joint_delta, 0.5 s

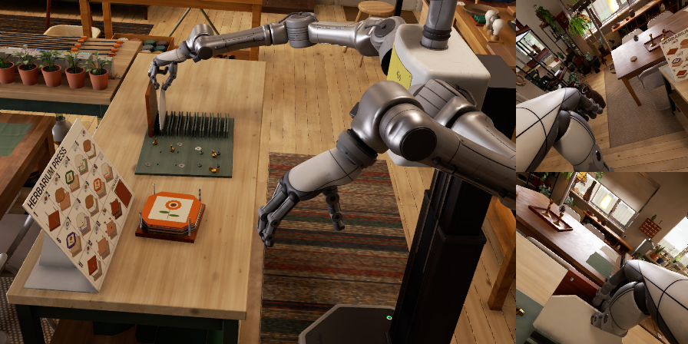R joints 49 62 -55 62 73 -30 12, 801 -565 178, 20 1 -98, 98 2 20, 10, tips 16 37 134, 26 64 135, 7 63 135, -11 43 71. L joints 125 130 -101 99 -87 80 -172, 403 614 513, 0 0 -100, -97 -26 0, 104, tips 9 10 133, 25 -112 135, 6 -113 135, -11 -113 131. Torso joints 833. Base. Camera 507 1358 1107, -3 -83 -55, -100 0 6

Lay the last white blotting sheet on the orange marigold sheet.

R499490499485502506491501t501501500m501501500r500500500 L500499499499500499500500 B500500500
